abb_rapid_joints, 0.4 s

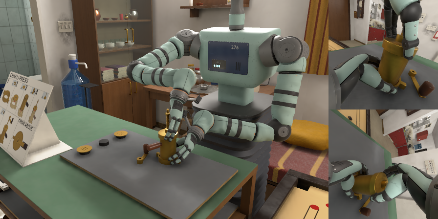R joints 70 29 -68 106 61 -102 73, 487 0 115, 24 -31 -92, 79 61 -1, 59, tips 13 5 105, 20 76 106, 5 77 105. L joints 18 8 -46 100 -20 -77 153, 485 3 29, 66 -54 -51, -64 -77 -1, 60, tips 13 -1 106, 20 -71 106, 6 -76 106. Torso joints 286. Base. Camera 1152 537 494, -73 -61 -32, -64 77 -1
T_ROB_R: MoveAbsJ [69.7,29.0,-67.7,105.8,60.9,-101.7,73.2], vmax, fine, tool0;
T_ROB_R: g_MoveTo 59.0;
T_ROB_R: Set_thumb [13.4,5.0,105.1];
T_ROB_R: Set_index [19.9,76.4,105.6];
T_ROB_R: Set_middle [4.9,76.6,105.0];
T_ROB_L: MoveAbsJ [17.5,7.7,-46.3,100.5,-19.7,-76.9,153.4], vmax, fine, tool0;
T_ROB_L: g_MoveTo 60.0;
T_ROB_L: Set_thumb [13.1,-0.9,105.8];
T_ROB_L: Set_index [20.4,-70.9,105.7];
T_ROB_L: Set_middle [6.3,-76.1,105.9];
Set_torso [285.6];
Set_base [0.0,0.0,0.0];

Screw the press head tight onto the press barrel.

T_ROB_R: MoveAbsJ [73.0,13.6,-65.8,88.4,83.1,-145.0,125.5], vmax, fine, tool0;
T_ROB_R: g_MoveTo 44.1;
T_ROB_R: Set_thumb [15.6,39.6,98.3];
T_ROB_R: Set_index [18.2,57.4,104.7];
T_ROB_R: Set_middle [4.7,57.8,102.0];
T_ROB_L: MoveAbsJ [17.4,7.7,-45.9,100.9,-18.8,-77.1,153.0], vmax, fine, tool0;
T_ROB_L: g_MoveTo 45.1;
T_ROB_L: Set_thumb [18.9,-34.2,102.9];
T_ROB_L: Set_index [16.0,-57.0,104.6];
T_ROB_L: Set_middle [7.2,-57.2,103.4];
Set_torso [284.0];
Set_base [-0.1,-0.1,0.0];
